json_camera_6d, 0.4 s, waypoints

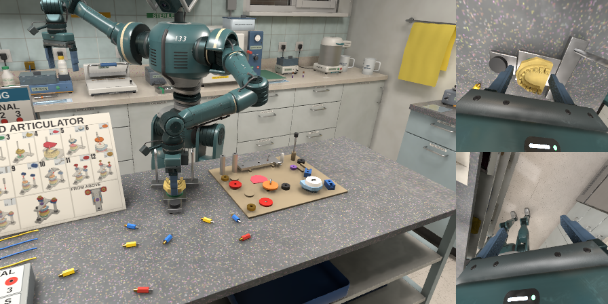R -620 -323 1243, -3 90 43, -92 -20 35, 110. L -171 106 1057, -3 91 42, -12 -42 90, 72. Base. Camera 600, 3 -90 -43
{"right": {"position": [-0.620, -0.323, 1.243], "rotation": [-0.398, 0.380, -0.835, -0.917, -0.196, 0.348], "gripper": 0.110}, "left": {"position": [-0.171, 0.106, 1.057], "rotation": [-0.992, 0.024, -0.125, -0.123, -0.418, 0.900], "gripper": 0.072}, "base": [0.000, 0.000, 0.000]}

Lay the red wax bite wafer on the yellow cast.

{"right": {"position": [-0.620, -0.323, 1.243], "rotation": [-0.398, 0.380, -0.835, -0.917, -0.196, 0.348], "gripper": 0.110}, "left": {"position": [-0.149, 0.012, 1.021], "rotation": [-0.990, 0.026, -0.142, -0.140, -0.415, 0.899], "gripper": 0.061}, "base": [0.000, 0.000, 0.000]}
